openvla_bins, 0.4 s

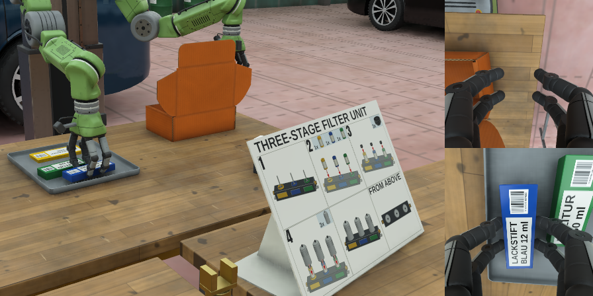R -339 49 1548, -3 94 33, -72 -25 65, 38, tips 19 -26 146, 18 28 146, -18 27 146, -18 -27 146. L 28 -240 2086, -2 95 32, 80 -18 57, 40, tips 19 28 147, 18 -28 147, -18 -28 146, -18 29 146. Base. Camera 602, 3 -94 -33

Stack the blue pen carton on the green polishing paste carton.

129 103 119 127 128 128 47 128 128 128 128 128 128 128 128 128 128 128 128 128 128 128 128 128 128 81 128 128 128 128 128 128 128 128 128 128 128 128 128 128 128
